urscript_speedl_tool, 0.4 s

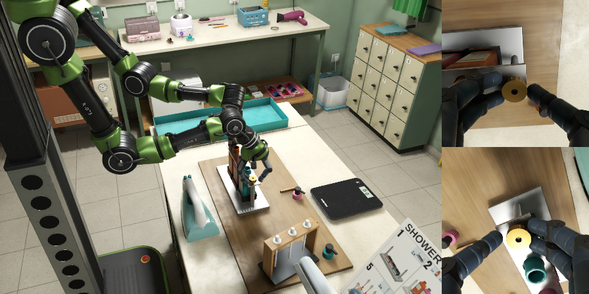R 85 838 956, 0 100 0, -100 0 2, 27, tips 0 -22 145, 12 22 146, -12 21 146. L 15 839 1188, 0 100 0, -12 0 99, 24, tips 0 21 145, 12 -23 147, -12 -18 146. Base. Camera 1006, -2 59 81, 100 3 0

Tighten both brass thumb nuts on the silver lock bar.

speedl(in_tool([0.001, 0.000, -0.001, 0.00, 0.00, 0.00]), a=5) # right
rq_move(201) # right
set_thumb([0.000, 0.000, 0.000]) # right
set_index([0.000, 0.000, 0.000]) # right
set_middle([0.000, 0.000, 0.000]) # right
speedl(in_tool([0.000, 0.000, -0.001, 0.01, 0.00, -0.01]), a=5) # left
rq_move(203) # left
set_thumb([0.000, 0.003, 0.003]) # left
set_index([0.000, 0.002, 0.000]) # left
set_middle([0.000, -0.007, 0.001]) # left
set_base([0.000, 0.000, 0.000])
